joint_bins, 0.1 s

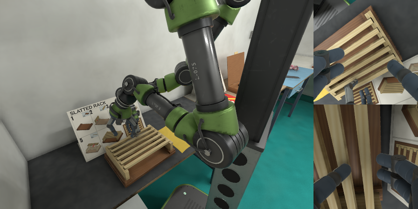R joints -35 21 55 28 -102 47, 427 81 118, 4 0 -100, 98 -22 4, 34, tips 0 -29 146, 12 22 147, -12 22 147. L joints -10 -31 134 -29 -75 -133, 315 234 271, 0 0 -100, 80 60 0, 58, tips 0 38 145, 12 -37 146, -12 -37 146. Torso joints 833. Base. Camera -137 575 734, 53 -68 -51, -80 -61 -2

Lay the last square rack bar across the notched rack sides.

128 128 129 128 127 128 129 128 132 129 128 128 128 128 128 128 139 137 122 123 117 138 118 128 128 128 128 128 128 128 128 128 128 128 128 128
